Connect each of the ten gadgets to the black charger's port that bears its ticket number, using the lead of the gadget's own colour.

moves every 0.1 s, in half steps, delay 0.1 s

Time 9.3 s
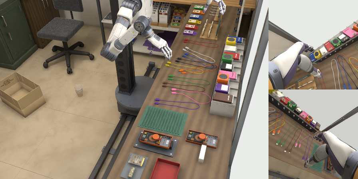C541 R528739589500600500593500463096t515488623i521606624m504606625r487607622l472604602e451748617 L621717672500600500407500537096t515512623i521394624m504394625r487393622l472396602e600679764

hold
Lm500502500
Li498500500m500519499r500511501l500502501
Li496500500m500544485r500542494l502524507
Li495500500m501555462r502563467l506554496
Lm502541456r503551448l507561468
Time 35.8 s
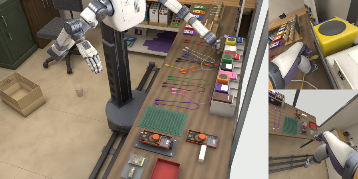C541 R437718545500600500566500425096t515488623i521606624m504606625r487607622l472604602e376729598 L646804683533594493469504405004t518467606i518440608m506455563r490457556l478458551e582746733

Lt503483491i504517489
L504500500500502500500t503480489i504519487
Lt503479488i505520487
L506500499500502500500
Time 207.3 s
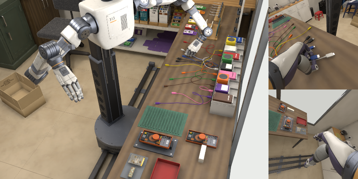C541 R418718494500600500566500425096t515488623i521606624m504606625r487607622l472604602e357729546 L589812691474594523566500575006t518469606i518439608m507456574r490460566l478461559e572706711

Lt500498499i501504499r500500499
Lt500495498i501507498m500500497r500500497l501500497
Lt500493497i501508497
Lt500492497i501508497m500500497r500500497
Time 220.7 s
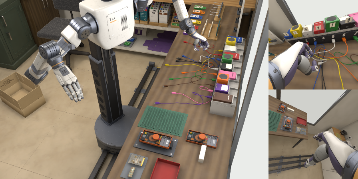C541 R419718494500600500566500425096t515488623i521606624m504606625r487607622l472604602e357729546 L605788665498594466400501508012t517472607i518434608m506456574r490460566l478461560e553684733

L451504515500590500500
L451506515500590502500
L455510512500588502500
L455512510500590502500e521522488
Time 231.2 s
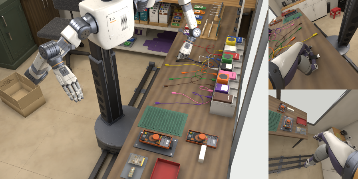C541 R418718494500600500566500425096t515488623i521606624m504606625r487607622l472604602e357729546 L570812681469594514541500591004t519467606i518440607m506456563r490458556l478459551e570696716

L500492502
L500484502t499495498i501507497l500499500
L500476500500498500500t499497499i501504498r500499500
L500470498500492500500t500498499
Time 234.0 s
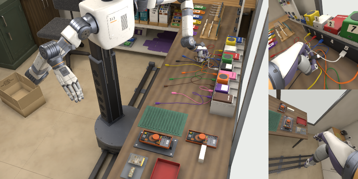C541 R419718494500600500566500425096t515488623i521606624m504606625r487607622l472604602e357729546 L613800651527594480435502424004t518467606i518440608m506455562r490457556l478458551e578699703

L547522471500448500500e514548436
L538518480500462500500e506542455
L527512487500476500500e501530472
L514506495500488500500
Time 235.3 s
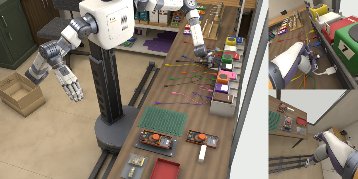C541 R419718494500600500566500425096t515488623i521606624m504606625r487607622l472604602e357729546 L624805645533594491468502405004t518467606i518440608m506456564r490458558l479459552e582711687

L523498488502496498500
L521498490r499500499
L517500492
L514500495
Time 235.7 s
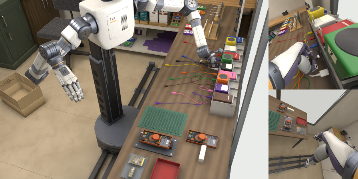C541 R419718494500600500566500425096t515488623i521606624m504606625r487607622l472604602e357729546 L628805643534594493471504404004t518467606i519440608m506456563r490457556l478458551e582712683

L510500497
L508500497
L508500497
L508500497
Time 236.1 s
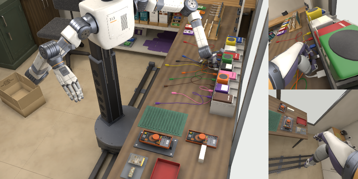C541 R419718494500600500566500425096t515488623i521606624m504606625r487607622l472604602e357729546 L630805643534594493471504404004t518467606i519440608m506456563r489457556l478458551e582712682

hold
Lt501495498i501506497m500499499
Lt501494497i501507496
Lt501493497i501508496
Lt501490496i502510495
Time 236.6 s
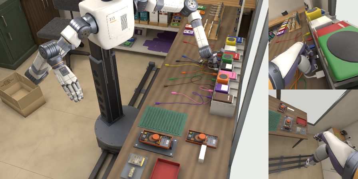C541 R419718494500600500566500425096t515488623i521606624m504606625r487607622l472604602e357729546 L631805642534594493471504404004t518467606i518440607m506455563r489457556l478458551e582712682

Lt502484492i503516491m500501501
L502500500502500502500t502480488i504519487
L502500498502500504500
L502500498t503479488i503520486
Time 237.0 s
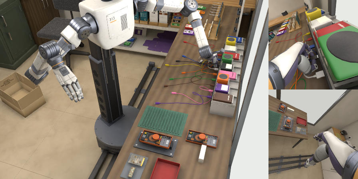C541 R419718494500600500566500425096t515488623i521606624m504606625r487607622l472604602e357729546 L631804643534594494471504404004t518467606i520440608m506455563r489457556l478458551e582712682

L502500498500500504500m500499499
L504500498
L506500497
L508500497500498500500
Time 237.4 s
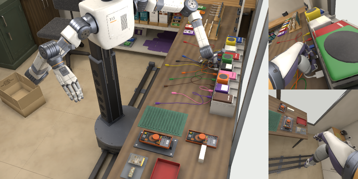C541 R418718494500600500566500425096t515488623i521606624m504606625r487607622l472604602e357729546 L631804642531595494471504404004t518467606i519440608m506455563r489457556l478458551e583712681

L512500495
L514500495500498500500
L514500495500498500500
L514500495
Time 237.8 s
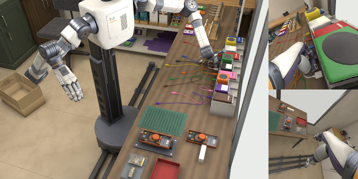C541 R418718494500600500566500425096t515488623i521606624m504606625r487607622l472604602e357729546 L632804642531595495472504404004t517467606i518440608m506455562r489457556l478458551e583713680

L513498493500498498500
L513498493
L513498493500498500500
L513498493
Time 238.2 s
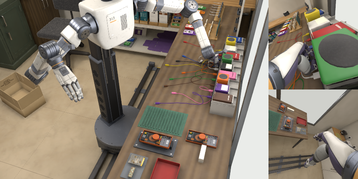C541 R418718494500600500566500425096t515488623i521606624m504606625r487607622l472604602e357729546 L633804642532595495473504404004t516466606i518440608m506455562r489457556l478458551e583713679

L513498493500498500500
hold
hold
L504498498t505483490i503517489
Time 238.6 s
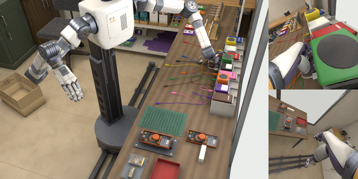C541 R418718494500600500566500425096t515488623i521606624m504606625r487607622l472604602e357729546 L633804642532595496474505403004t515466606i518440608m506455562r489457556l478458551e583713678

L494498501t502493497i501507497
Lt500501500i500499500
Lt499503500i499497500
Lt499505500i499495500
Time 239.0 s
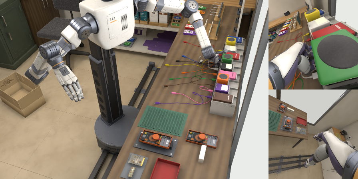C541 R419718494500600500566500425096t515488623i521606624m504606625r487607622l472604602e357729546 L633804641532595496474504403004t515467606i519440609m506455562r489457556l478458551e583713679

L496498500
L496490502t500502500i499497500m500501502r500501501l500501501
L492480505500502500500t502501500m500501505r500502504l500500503
L488476505498508500500i500499499m500501506r500501504l501502505
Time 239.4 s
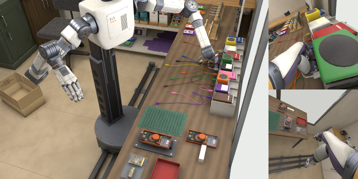C541 R419718494500600500566500425096t515488623i521606624m504606625r487607622l472604602e357729546 L632803641532595496474504404011t515471606i518435609m506455563r490457556l478458551e583713680

L483478508500520502500i500500499m500500506r501503504l500501503
L479478512500536502500t501500500m500500506r500501505l501502504e495468551
L475476514500550502500m500501505l501501504e490462565
L472474519500566504500r500499504l501501503e480458584
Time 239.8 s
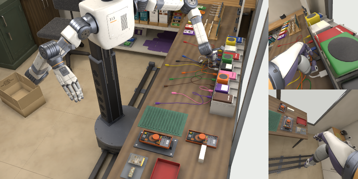C541 R419718494500600500566500425096t515488623i521606624m504606625r487607622l472604602e357729546 L629798643530595491461504408011t517472606i517434608m506456571r490461562l478460556e582708687

L470476519500578504500m500500502r500500502l500500502e469458595
L474478519500586504500r500500501e461456596
L475482516502590504500
L479486514502590504500
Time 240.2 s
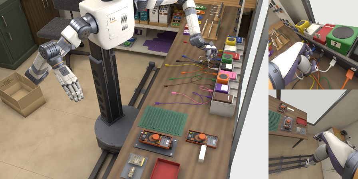C541 R419718494500600500566500425096t515488623i521606624m504606625r487607622l472604602e357729546 L623793646519596478419503441011t517471606i517434608m506456574r490460566l479461559e577699705

L481490514502590504500
L485492513502590502500
L487492513502586502500
L491494509502564500500
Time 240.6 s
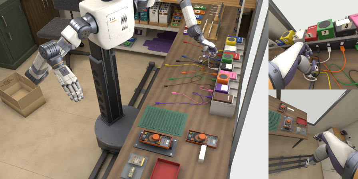C541 R419718494500600500566500425096t515488623i521606624m504606625r487607622l472604602e357729546 L618791648501597474400502502011t517471606i517434608m506456574r490460566l478461560e568692720

L496496504500542500500
L498500504500532500500
L498500504502528500500
L496500504502528500500
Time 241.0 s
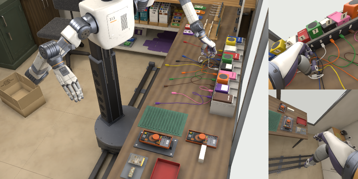C541 R419718494500600500566500425096t515488623i521606624m504606625r487607622l472604602e357729546 L616790650492597477407501538011t517471606i517434608m506456574r490460566l478461560e565690723

L494498503500528502500
L496500502500526502500
L498500502502520500500
L500500502502516498500
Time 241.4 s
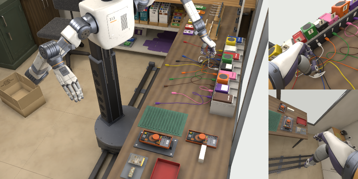C541 R419718494500600500566500425096t515488623i521606624m504606625r487607622l472604602e357729546 L615790651487597480416500555011t517471606i517434608m506456574r490460566l478461560e565688723

Re500500498 L498500502500514500500e506494495
L498500502500516500500
L498500500500516500500
L498498498500516500500
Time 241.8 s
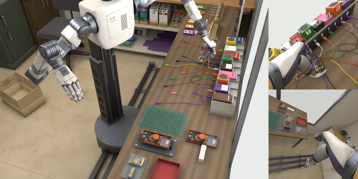C541 R419718494500600500566500425096t515488623i521606624m504606625r487607622l472604602e357729546 L615790652485597482423500564011t517471606i517434608m506456574r490460566l478461560e566688722

L496500500500516500500
L496500500500516500500
L498500500500516500500
L498500502502514500500
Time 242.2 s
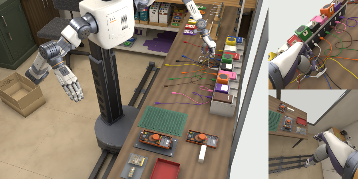C541 R419718494500600500566500425096t515488623i521606624m504606625r487607622l472604602e358729546 L614790651484597484430500572011t517471606i517434608m506456574r490460566l478461560e566689722

L498500500502516498500
L494502503502536498500
L490500505502566498500
L488500505502586498500
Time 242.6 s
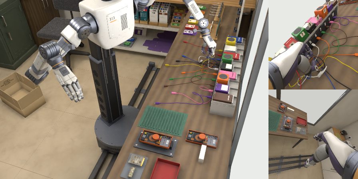C541 R419718494500600500566500425096t515488623i521606624m504606625r487607622l472604602e358729546 L613790652482598488443500582011t517471606i517434608m506456574r490460566l478461560e566690721

L488502505502590498500
L489504507502590498500
L487504507502590498500e526542457
L487504507502592496500
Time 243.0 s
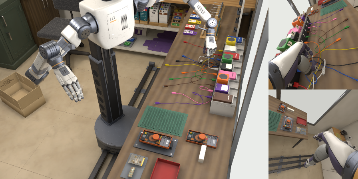C541 R419718494500600500566500425096t515488623i521606624m504606625r487607622l472604602e358729546 L611790654480598501501499600011t517471606i517434608m506456574r490460566l478461560e571695715

L485508507502592496500
L489508507500590496500
L489508507500592498500
L489510507500590498500
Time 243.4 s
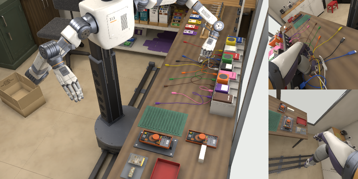C541 R419718494500600500566500425096t515488623i521606624m504606625r487607622l472604602e357729546 L608792656488599511562498578011t517471606i517434608m506456574r490460566l478461560e576703706

L486510505498590498500
L489512507498590498500e514508462
L491514507498590498500
L491518507498588498500
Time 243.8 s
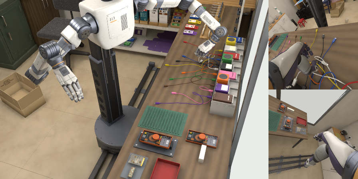C541 R419718494500600500566500425096t515488623i521606624m504606625r487607622l472604602e357729546 L606794657499599514597498525011t517471606i517434608m506456574r490460566l478461560e579707697

L491522507496586500500
L493522507496576500500
L494520505498562500500
L496518502500546500500
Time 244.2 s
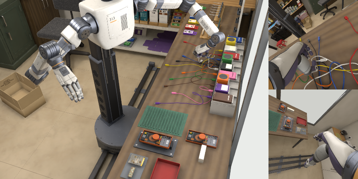C541 R419718494500600500566500425096t515488623i521606624m504606625r487607622l472604602e357729546 L605798658507599510594497465011t517471606i517434608m506456574r490460566l478461560e580708694

L498516502500532500500
L500510502500516500500
L500504500
hold
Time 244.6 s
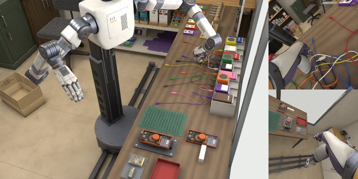C541 R419718494500600500566500425096t515488623i521606624m504606625r487607622l472604602e357729546 L605801659509599507582497443011t517471606i517434608m506456574r490460566l478461560e580709692

L500500500500500500500
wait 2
L504510504502492504500
L509520509505486508500
L511526513505488508500
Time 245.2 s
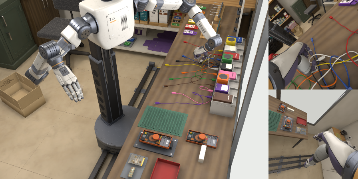C541 R419718494500600500566500425096t515488623i521606624m504606625r487607622l472604602e357729546 L605803659507599509584499445011t517471606i517434608m506456574r490460566l478461560e580710692

L513528515
L511526511
L509524507e502508484
L504520504
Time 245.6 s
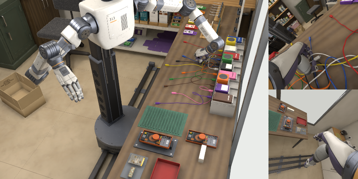C541 R419718494500600500566500425096t515488623i521606624m504606625r487607622l472604602e357729546 L608808662504599510586502449011t517471606i517434608m506456574r490460566l478461560e580714688

L504516502
L502512500
L500508500
hold
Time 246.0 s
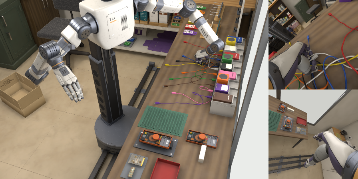C541 R419718494500600500566500425096t515488623i521606624m504606625r487607622l472604602e358729546 L608811662504599510586502449011t517471606i517434608m506456574r490460566l478461560e581715685

hold
hold
Lt501501500
Lr500499501
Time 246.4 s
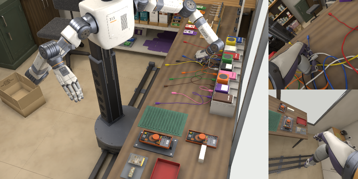C541 R419718494500600500566500425096t515488623i521606624m504606625r487607622l472604602e357729546 L608811662504599510586501449011t517471606i517434608m506456574r490460566l478461560e581715685

hold
Lt500500501
hold
hold
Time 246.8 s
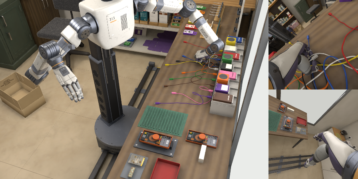C541 R419718494500600500566500425096t515488623i521606624m504606625r487607622l472604602e357729546 L608811662504599510586501448011t518472606i517434608m506456574r490459567l478461560e581715685

Lr500501500
Lr500501499
hold
hold
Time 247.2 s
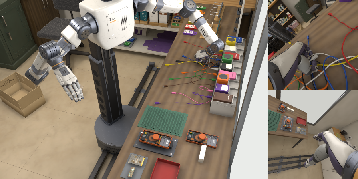C541 R419718494500600500566500425096t515488623i521606624m504606625r487607622l472604602e358729546 L608811662504599510586501448011t517472607i517434608m506456574r490460566l478461560e581715685

hold
hold
hold
Lt500495499i500505500
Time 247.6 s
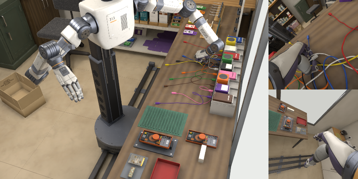C541 R419718494500600500566500425096t515488623i521606624m504606625r487607622l472604602e358729546 L608811662504599510586501448011t517472607i517434608m506456574r490460566l478461560e581715685

hold
Lt500496500i501505500
Lt500498500i501505500
Lt500500501i501505500
